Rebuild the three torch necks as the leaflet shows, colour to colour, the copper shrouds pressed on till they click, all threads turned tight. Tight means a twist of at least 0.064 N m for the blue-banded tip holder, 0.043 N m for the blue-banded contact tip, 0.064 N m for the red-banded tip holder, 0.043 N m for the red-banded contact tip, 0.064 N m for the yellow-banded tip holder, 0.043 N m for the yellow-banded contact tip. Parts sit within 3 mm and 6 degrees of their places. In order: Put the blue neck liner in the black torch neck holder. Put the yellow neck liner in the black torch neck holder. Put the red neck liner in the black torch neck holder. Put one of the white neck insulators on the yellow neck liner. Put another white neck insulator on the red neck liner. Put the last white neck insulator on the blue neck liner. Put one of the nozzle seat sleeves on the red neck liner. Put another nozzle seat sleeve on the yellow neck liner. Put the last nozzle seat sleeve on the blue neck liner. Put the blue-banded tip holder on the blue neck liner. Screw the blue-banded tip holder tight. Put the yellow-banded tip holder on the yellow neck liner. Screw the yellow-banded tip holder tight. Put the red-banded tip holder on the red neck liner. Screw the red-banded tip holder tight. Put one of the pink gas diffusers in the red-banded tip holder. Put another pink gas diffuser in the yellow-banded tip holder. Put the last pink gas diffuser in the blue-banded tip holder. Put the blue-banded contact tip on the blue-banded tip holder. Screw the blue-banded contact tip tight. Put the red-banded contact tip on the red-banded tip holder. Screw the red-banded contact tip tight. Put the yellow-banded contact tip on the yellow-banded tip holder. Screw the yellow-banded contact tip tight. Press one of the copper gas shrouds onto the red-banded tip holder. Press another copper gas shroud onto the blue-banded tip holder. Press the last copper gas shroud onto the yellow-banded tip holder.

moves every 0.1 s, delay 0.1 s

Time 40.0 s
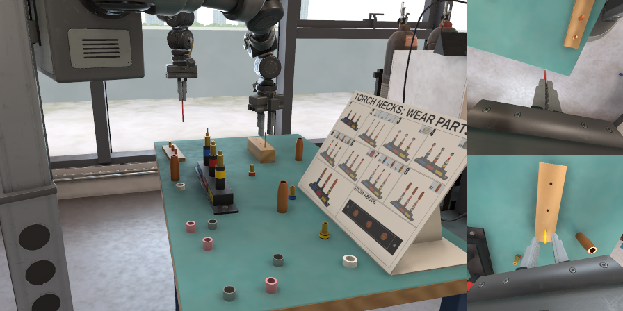C518 R527582556500600500583500555026e516485501 L452564610500600500405500469003e402469631

hold
hold
R500500500500500500474
hold
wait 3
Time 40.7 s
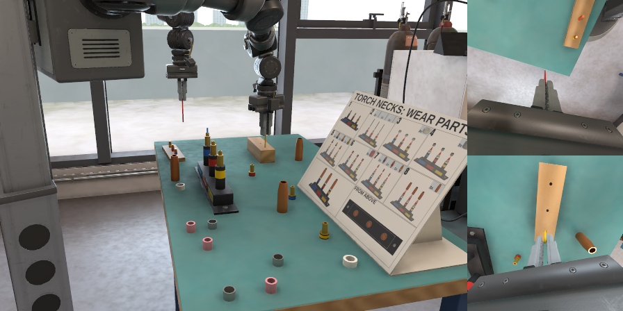C518 R527582556500600500583500555004e516485502 L452564610500600500405500469003e402469631

hold
R500496500
R500491500
R500481500
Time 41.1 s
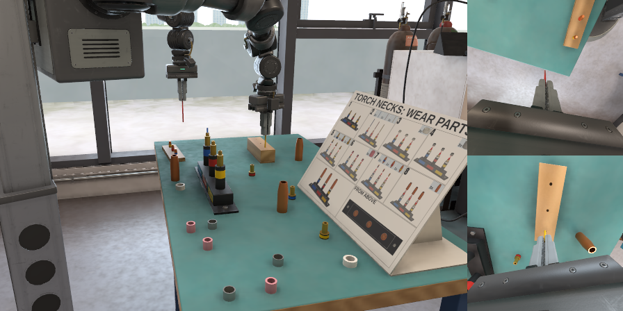C518 R527581556500600500583500555003e516484501 L452564610500600500405500469003e402469631

R500470499
R499463496
R498463489
R496466476
